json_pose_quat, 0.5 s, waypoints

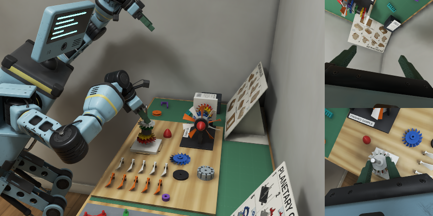R 563 -231 943, 51 17 -84, 31 -95 -1, 36. L 603 48 1267, 71 0 -71, 0 100 0, 110. Base. Camera 493 -1432 1503, 11 91 -39, 99 -11 2
{"right": {"position": [0.563, -0.231, 0.943], "rotation": [0.048, -0.948, -0.152, -0.276], "gripper": 0.036}, "left": {"position": [0.603, 0.048, 1.267], "rotation": [0.382, -0.001, 0.924, 0.000], "gripper": 0.110}, "base": [0.000, 0.000, 0.000]}

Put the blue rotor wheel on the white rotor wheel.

{"right": {"position": [0.536, -0.298, 0.967], "rotation": [0.047, -0.948, -0.151, -0.275], "gripper": 0.045}}
